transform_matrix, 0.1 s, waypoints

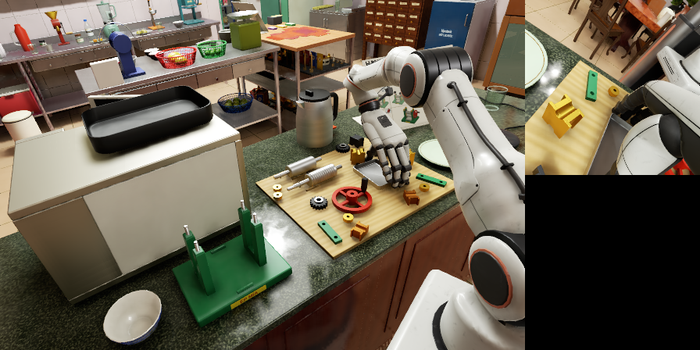R 435 -466 32, 0 1 -100, -92 40 1, 136, tips 21 -13 176, 30 146 178, 6 147 178, -18 147 173, -39 144 148. Base. Camera 124 412 626, 58 -59 -56, -75 -66 -9
matrix: -0.397 -0.918 -0.002 0.435 -0.918 0.397 0.012 -0.466 -0.010 0.006 -1.000 0.032; gripper: 0.136; thumb: 0.021 -0.013 0.176; index: 0.030 0.146 0.178; middle: 0.006 0.147 0.178; ring: -0.018 0.147 0.173; little: -0.039 0.144 0.148
base: 0.000 0.000 0.000

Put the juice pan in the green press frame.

matrix: -0.396 -0.918 0.004 0.435 -0.918 0.396 0.001 -0.467 -0.003 -0.003 -1.000 0.032; gripper: 0.126; thumb: 0.021 -0.006 0.176; index: 0.030 0.139 0.178; middle: 0.006 0.142 0.178; ring: -0.018 0.142 0.173; little: -0.039 0.141 0.150
